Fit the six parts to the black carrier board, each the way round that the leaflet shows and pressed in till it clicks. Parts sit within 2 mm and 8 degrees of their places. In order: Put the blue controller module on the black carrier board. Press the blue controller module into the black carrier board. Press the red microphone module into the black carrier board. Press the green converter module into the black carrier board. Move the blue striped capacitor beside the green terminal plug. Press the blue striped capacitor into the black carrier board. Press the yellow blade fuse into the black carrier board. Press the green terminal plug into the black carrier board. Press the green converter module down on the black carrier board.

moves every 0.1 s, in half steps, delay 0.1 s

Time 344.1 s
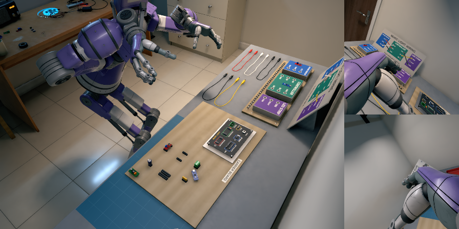C544 R494608413582535455454495412096t515488623i521606624m504606625r487607622e403621432 L538654523513548413401500485096t515512623i521394624m504394625r487393622e523678617

hold
R500494500e505504494 L500494500e498508490
R497482501e513504486 L500482500e495514473
R497468501e517494484 L498466499e491510463
R498454499e514478489 L498452499e489498457
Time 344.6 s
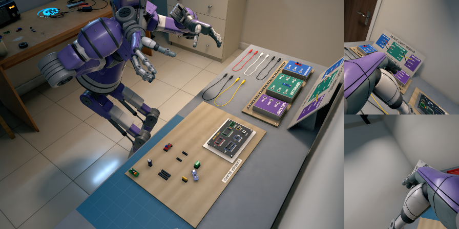C544 R493605413582535455454495412096t515488623i521606624m504606625r487607622e404622431 L538651523513548413401500485096t515512623i521394624m504394625r487393622e523680614

R498444499499500497500e510464494 L500444500499500497500e489486457
R500450500e506462496 L500450500e489482466
R500458500e504462497 L500458500e489478477
R500458500e503460499 L500458500e488476479
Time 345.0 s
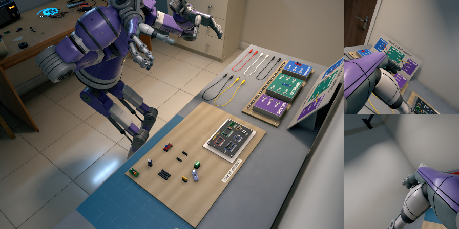C544 R493594413583534455454496412096t515488623i521606624m504606625r487607622e406615429 L537640523513547413401501485096t515512623i521394624m504394625r487393622e521677606

R499458502e501460498 L500460500e486478478
R500460500e501460498 L500460500e484478477
R503464499e501462498 L500464500e479482475
R503472499e503466495 L502474501e471490477
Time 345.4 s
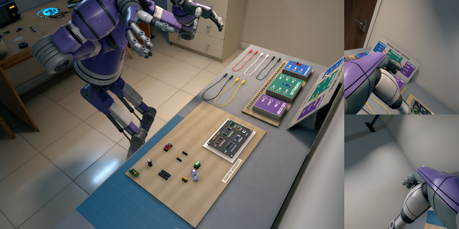C544 R493585413583534455454496412096t515488623i521606624m504606625r487607622e406607429 L537631523513547413401501485096t515512623i521394624m504394625r487393622e518672601

R504488500501500503500e505480494 L503490499501500503500e468504478
R504500500 L501502498e480508482
R503504499
hold
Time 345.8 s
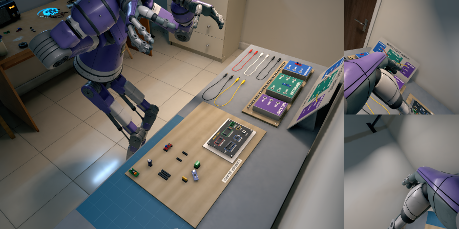C544 R494583413582535455454495412096t515488623i521606624m504606625r487607622e407602428 L538629522512548413401499485096t515512623i521394624m504394625r487393622e512672597

hold
hold
B505501500
B518503500
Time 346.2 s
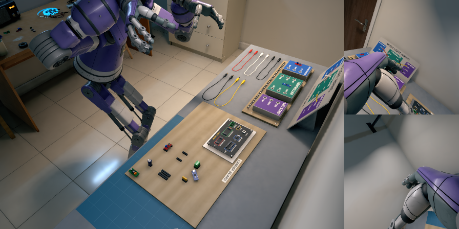C544 R494583413582535455454495412096t515488623i521606624m504606625r487607622e407602428 L538629523513548413401499485096t515512623i521394624m504394625r487393622e512673596

B533506500
B547509500
B554511499
B554511499
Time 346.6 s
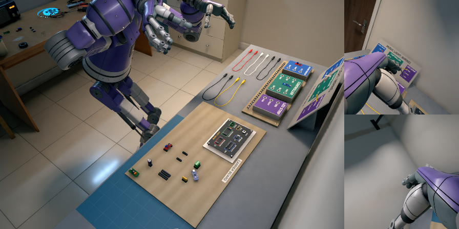C544 R509583412582535455454495411096t515488623i521606624m504606625r487607622e420602427 L553629522513548413401500485096t515512623i521394624m504394625r487393622e525672596

B549510500
B538507500
B525505500
B509502500
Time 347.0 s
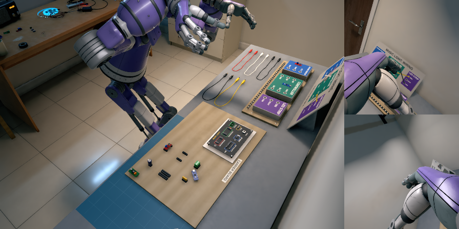C544 R530583411582535455453495412096t515488623i521606624m504606625r487607622e441602426 L574629520512548413401499485096t515512623i521394624m504394625r487393622e547672594

hold
hold
hold
hold
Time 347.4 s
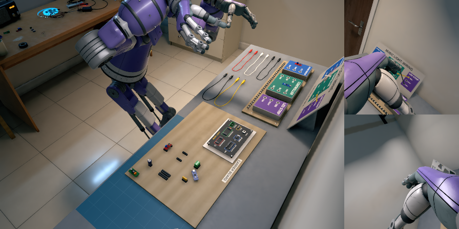C544 R529583411582535455453495412096t515488623i521606624m504606625r487607622e443602426 L573629521513548413401500485096t515512623i521394624m504394625r487393622e549672594

L504500500
hold
hold
hold
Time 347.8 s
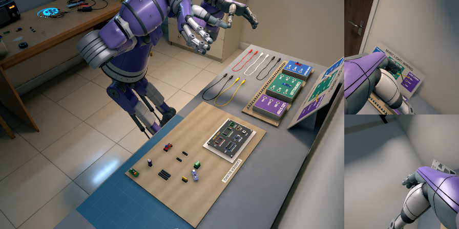C544 R530583411582535455453495412096t515488623i521606624m504606625r487607622e443602426 L574629521513548413401500485096t515512623i521394624m504394625r487393622e549672594

hold
Rm500498500
Ri498500500m500481499r500489501
Ri496500500m500456485r500458494
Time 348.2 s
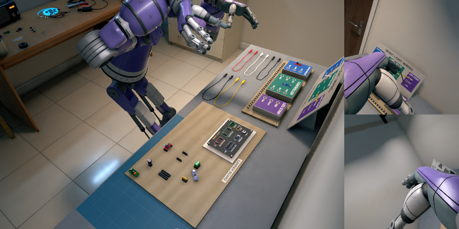C544 R530583411582535455453495412096t515488623i521606624m504605625r487607622e443602426 L574629520513548413401500485096t515512623i521394624m504394625r487393622e549672594

Ri495500500m502444462r502436467
Ri496500500m502457456r503447447
Rm502480467r502475456
Rr501495477
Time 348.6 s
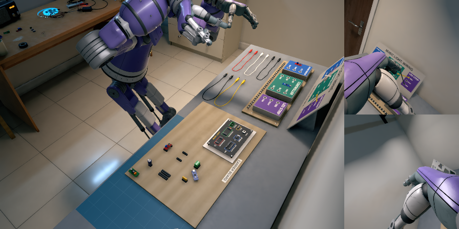C544 R530583411582535455453495412073t515488623i516605624m506546586r490540582e443602426 L574629520513548413401500485096t515512623i521394624m504394625r487393622e549672594

Rm500498493r500499493
Ri500497501m500500495r500500494
R499510497504500502500t500506501i500489501r500501496
R498524495508502506500t500511501i500484501
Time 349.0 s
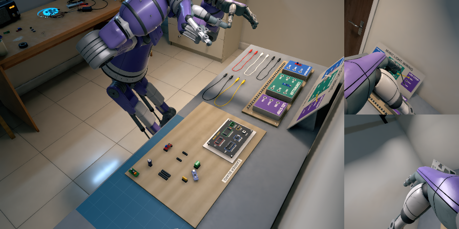C544 R530583411582535455453496412071t515488623i515604624m506543575r490540567e443602426 L574629520513548413401500485096t515512623i521394624m504394625r487393622e549672594

R498546490514506513500t500512501i500486500
R495566487521508521500t500513500i500488500
R495584482526512530500t500513500i500487500
R496594480527514537500t500513500i500487500e501466512
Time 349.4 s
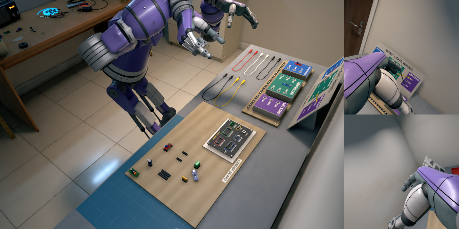C544 R529595409575550457450501414047t515503624i516586625m506544574r490540566e444604425 L574629521513548413401500485096t515512623i521394624m504394625r487393622e549672594

R496596480526516539500t500513500i500488500e500436524
R494598480526520539500t500511500i500489500e510420531
R494602480526522539500t500510500i500496500e532422531
R497600479522524537500t500509500i500496500e552450516
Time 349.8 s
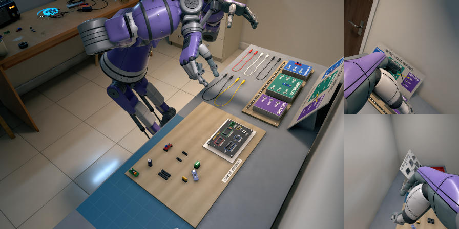C544 R527617404551576461438501421025t515517624i516571625m506544574r490540566e445593429 L574629521513548413401500485096t515512623i521394624m504394625r487393622e549672594

R497602479522526533500t500502499i500495499e565478502
R497604479521526530500t501517496i502478494m500500498r500500498
R495600478520526523500t500502500i499498500m500500501r500500499
R493604477520528518500t501510498i501493498m500500499
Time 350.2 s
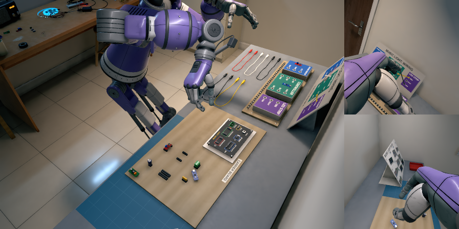C544 R526640400524591467425496434007t516529623i516558623m506544573r490540565e458586431 L574629520513548413401500485096t515512623i521394624m504394625r487393622e549672594

R493604477520528514500t502521493i503485494m500500498r500500498
R493606477519528511500t499497501i499507501m500500501r500500501
R492606479519528507500
R492606479518528504500i497515504m500500502
